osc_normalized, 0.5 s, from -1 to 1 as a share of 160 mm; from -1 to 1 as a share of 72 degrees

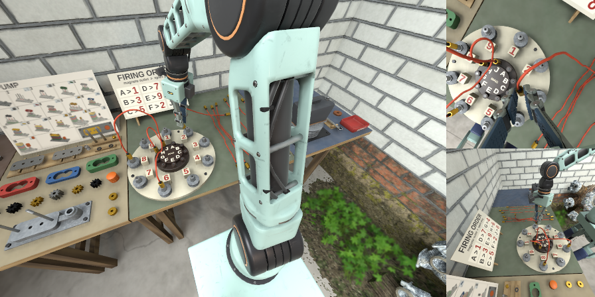R 515 65 178, 10 10 -99, 73 -69 0, 16. Base. Camera -8 105 591, 60 -25 -76, -38 -92 0

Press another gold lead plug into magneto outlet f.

[-0.312, 0.198, -0.221, 0.136, -0.066, 0.405, 0.88, 0.000, 0.000, 0.000]
